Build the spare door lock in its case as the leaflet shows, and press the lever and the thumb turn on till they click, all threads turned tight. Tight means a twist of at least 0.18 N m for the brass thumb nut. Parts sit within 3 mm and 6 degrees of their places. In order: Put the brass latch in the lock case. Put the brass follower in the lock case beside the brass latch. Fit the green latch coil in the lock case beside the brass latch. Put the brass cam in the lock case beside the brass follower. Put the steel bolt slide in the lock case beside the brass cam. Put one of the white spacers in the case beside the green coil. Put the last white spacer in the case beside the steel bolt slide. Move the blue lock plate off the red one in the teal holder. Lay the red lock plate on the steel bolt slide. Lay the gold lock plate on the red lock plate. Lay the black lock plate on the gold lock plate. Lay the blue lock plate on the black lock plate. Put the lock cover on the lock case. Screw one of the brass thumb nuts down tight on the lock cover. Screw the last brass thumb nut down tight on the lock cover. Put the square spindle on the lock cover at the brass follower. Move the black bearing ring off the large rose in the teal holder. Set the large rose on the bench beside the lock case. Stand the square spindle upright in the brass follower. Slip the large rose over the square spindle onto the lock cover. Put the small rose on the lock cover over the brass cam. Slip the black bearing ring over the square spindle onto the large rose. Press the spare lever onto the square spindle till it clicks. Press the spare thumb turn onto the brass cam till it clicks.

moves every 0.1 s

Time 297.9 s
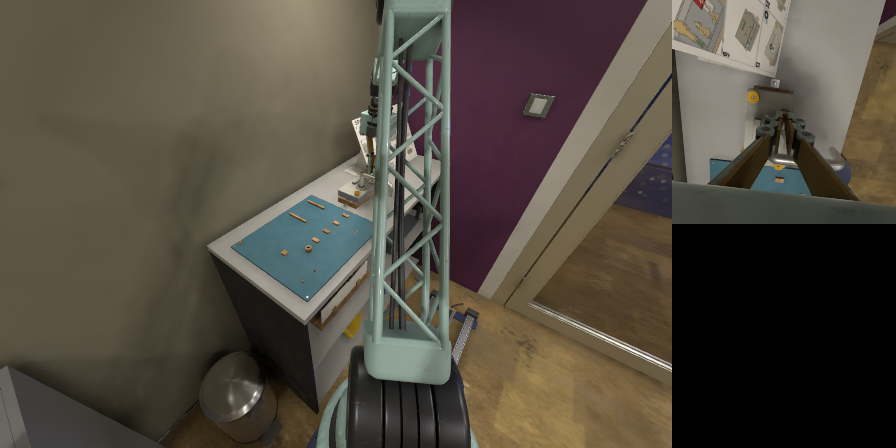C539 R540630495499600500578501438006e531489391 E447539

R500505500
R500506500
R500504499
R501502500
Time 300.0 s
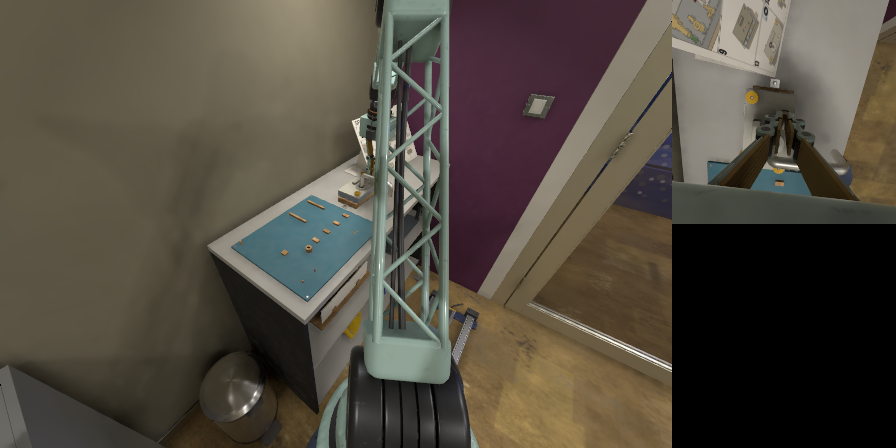C539 R540632495499600501578501438006e531490393 E447539

R501509500
R501504500
R501500500
R501499500
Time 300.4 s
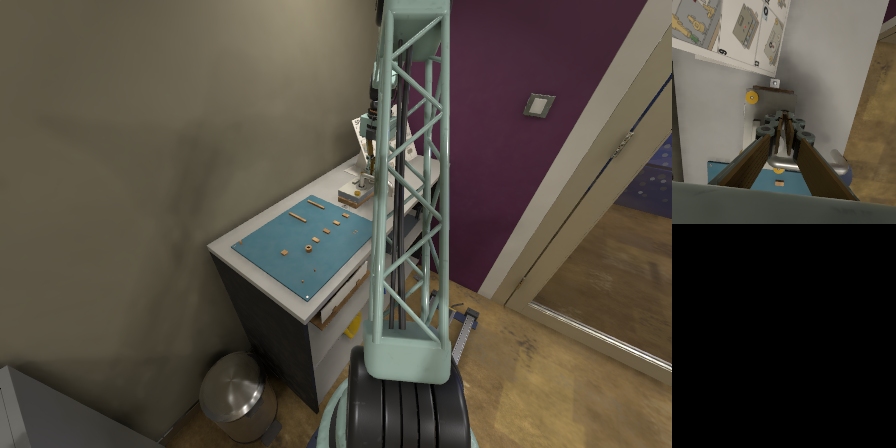C539 R540632495499600501578501438006e531489392 E447539

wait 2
R500499500500500500540
R500500500500500500540
R500500500500500500540
R500500500500500500540
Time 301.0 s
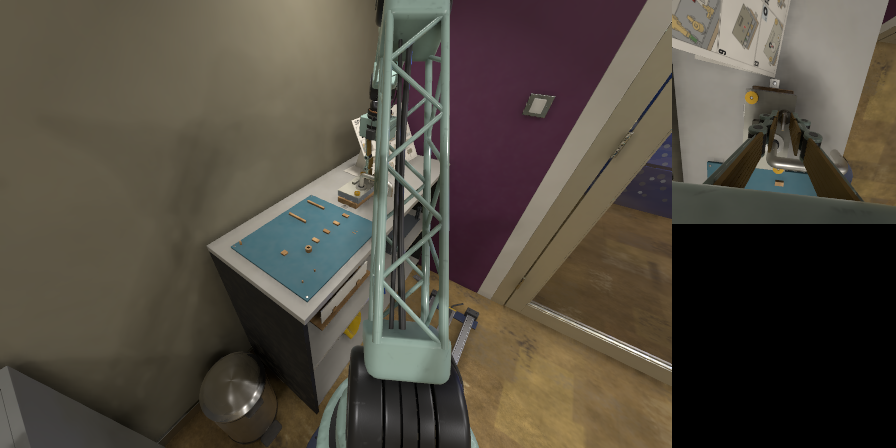C539 R540632495500600501578501438031e530489392 E447539

R500500500500500500536
R500499500
R500492500
R499481500
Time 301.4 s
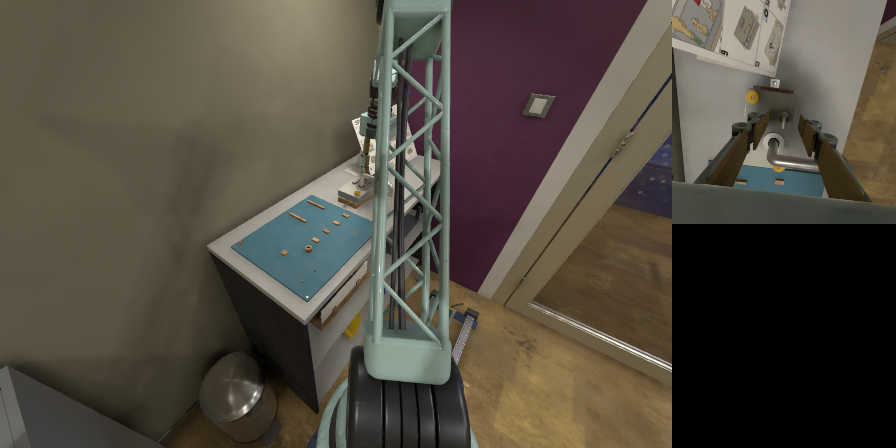C539 R540630495500600501578501438060e530489391 E447539

R497465497
R492454494
R484447488
R475448484499500500500
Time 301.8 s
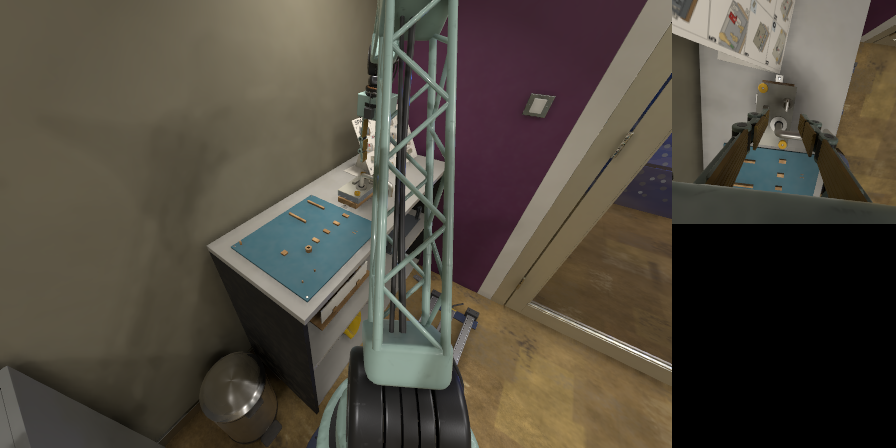C539 R535610491500600502578501438060e528481383 E447539

R468455478
R465467476
R469482479
R477495485
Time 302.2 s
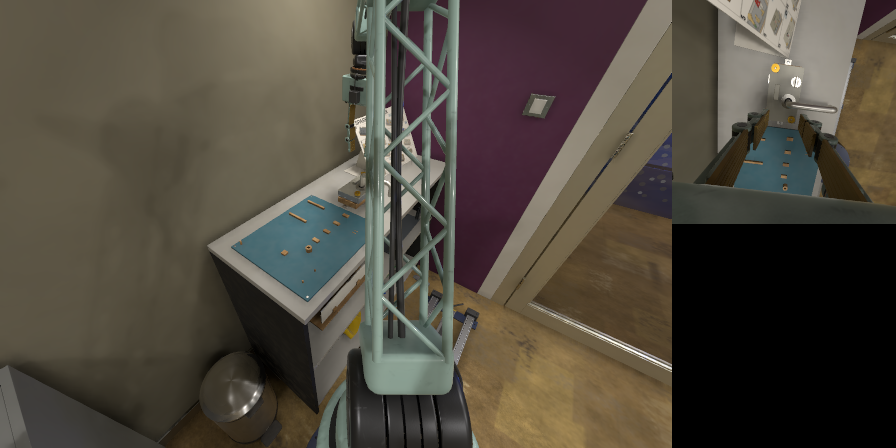C539 R522597482500600502578501438060e521471371 E447539

R488506492
R496511497
R500510500
R500506500
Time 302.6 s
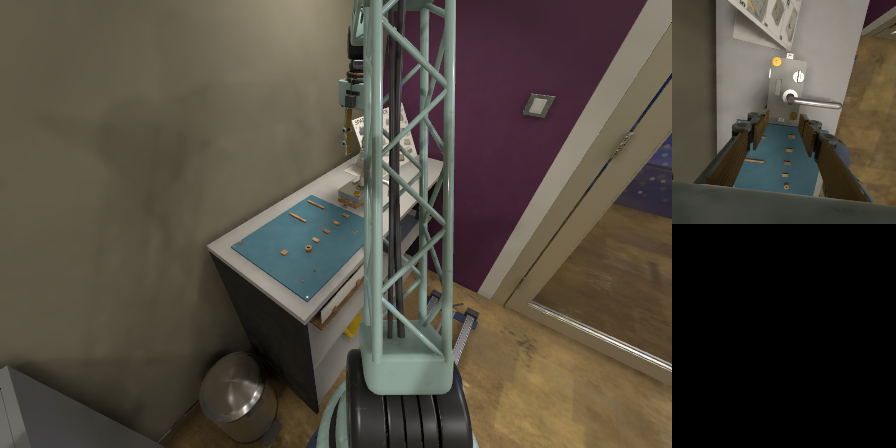C539 R520601481500600501578500438060e519471371 E447539

hold
R500501500
hold
hold
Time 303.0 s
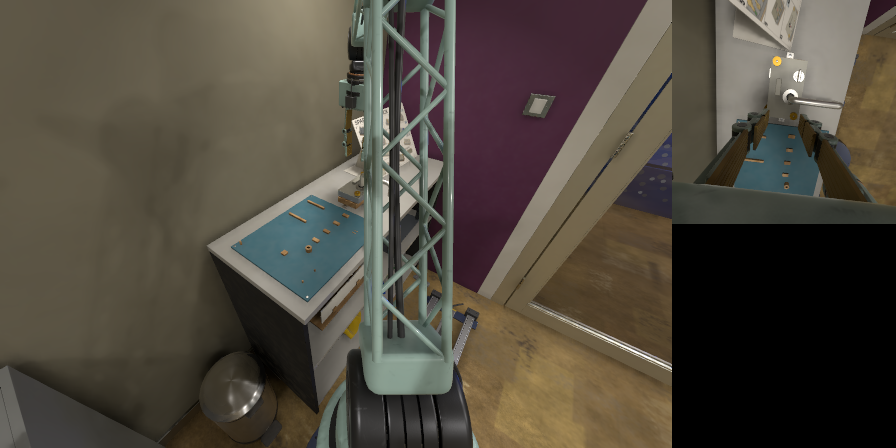C539 R520601481500600500578501438060e520471371 E447539

hold
hold
hold
hold
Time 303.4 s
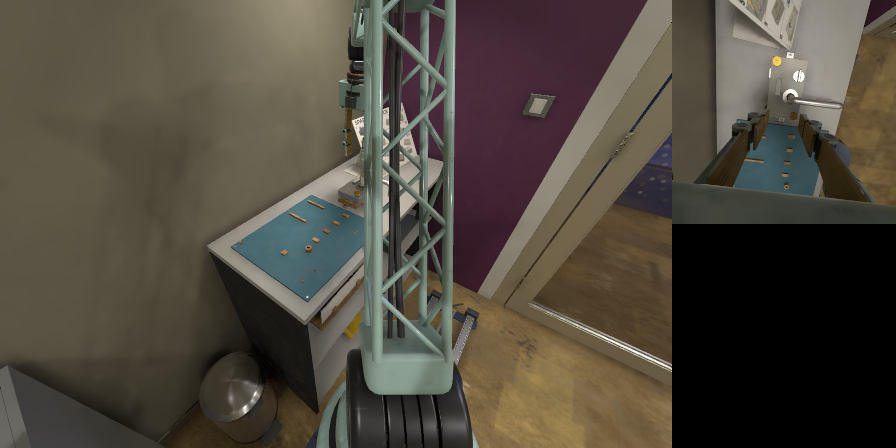C539 R520601481499600500578501438060e520471371 E447539

done
